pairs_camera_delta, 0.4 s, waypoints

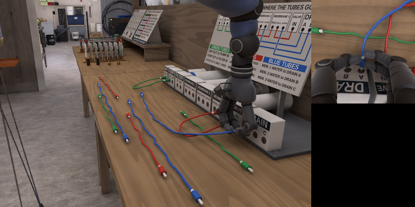R 241 87 836, 1 93 36, -36 -33 87, 5, tips 0 -16 159, 15 9 163, -15 13 160. Base. Camera 391, 0 -95 -32

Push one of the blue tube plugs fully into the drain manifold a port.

position x=+15 y=-2 z=+5 grip=-5 thumb thumb_x=+0 thumb_y=+5 thumb_z=-2 index index_x=+0 index_y=-7 index_z=-4 middle middle_x=+0 middle_y=-3 middle_z=-2 | base forward=+0 left=+1 turn_left=+0.0
